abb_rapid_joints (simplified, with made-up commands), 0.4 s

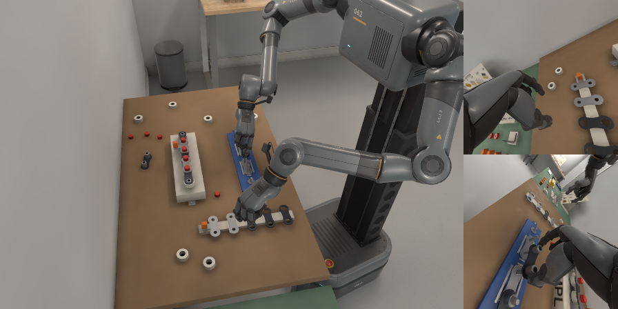R joints 21 62 -62 115 37 -30 -6, 476 -146 79, 23 -7 -97, 38 92 2, 41, tips 16 7 124, 27 85 125, 6 45 64, -14 43 56. L joints 24 37 -39 97 14 -69 57, 622 200 154, 0 0 -100, -99 -17 0, 30, tips 17 -14 124, 26 -78 125, 6 -44 75, -13 -40 67. Torso joints 843. Base. Camera 938 768 1012, -30 -66 -69, -90 43 -2
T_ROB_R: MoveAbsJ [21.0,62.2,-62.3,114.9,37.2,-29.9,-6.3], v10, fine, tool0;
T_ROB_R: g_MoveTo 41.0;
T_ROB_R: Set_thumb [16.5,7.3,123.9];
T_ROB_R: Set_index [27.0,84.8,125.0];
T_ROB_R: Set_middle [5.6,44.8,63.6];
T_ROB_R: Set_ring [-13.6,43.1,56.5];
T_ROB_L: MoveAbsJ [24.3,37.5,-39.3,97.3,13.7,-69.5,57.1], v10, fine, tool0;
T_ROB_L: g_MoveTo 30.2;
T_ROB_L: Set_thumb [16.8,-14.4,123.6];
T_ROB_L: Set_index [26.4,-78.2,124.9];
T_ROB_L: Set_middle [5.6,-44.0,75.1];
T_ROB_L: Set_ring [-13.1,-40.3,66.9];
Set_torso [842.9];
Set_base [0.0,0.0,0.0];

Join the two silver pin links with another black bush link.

T_ROB_R: MoveAbsJ [20.2,59.2,-63.3,110.6,35.8,-27.9,-7.4], v80, fine, tool0;
T_ROB_R: g_MoveTo 26.0;
T_ROB_R: Set_thumb [17.8,22.1,123.0];
T_ROB_R: Set_index [26.0,69.8,123.3];
T_ROB_R: Set_ring [-13.4,42.7,56.5];
T_ROB_L: g_MoveTo 30.0;
T_ROB_L: Set_thumb [16.7,-14.3,123.6];
T_ROB_L: Set_index [26.3,-78.3,124.9];
T_ROB_L: Set_middle [5.6,-44.0,75.4];
T_ROB_L: Set_ring [-13.1,-40.3,67.6];
